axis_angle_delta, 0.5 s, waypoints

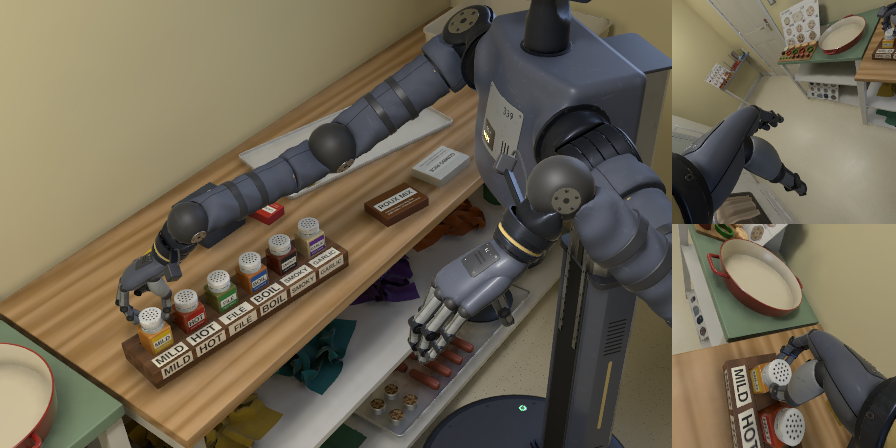R 760 -114 120, 0 0 -100, 96 -27 0, 37, tips 16 19 124, 24 71 126, 7 71 125, -10 43 56, -22 42 51. L 373 440 463, 0 0 -100, -100 0 0, 96, tips 15 12 123, 21 -106 124, 4 -106 125, -13 -107 122, -28 -104 102. Base. Camera 692 1162 1238, -18 -77 -61, -96 28 -6

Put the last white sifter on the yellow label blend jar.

right position: -0.1 0.0 -0.8; gripper: 3.9; thumb: 0.0 -0.1 0.0; index: 0.0 0.2 0.0; middle: 0.0 0.1 0.0; ring: 0.0 0.0 0.0; little: 0.1 0.0 0.0
left position: 0.0 0.0 0.0
base: 0.0 0.0 0.0
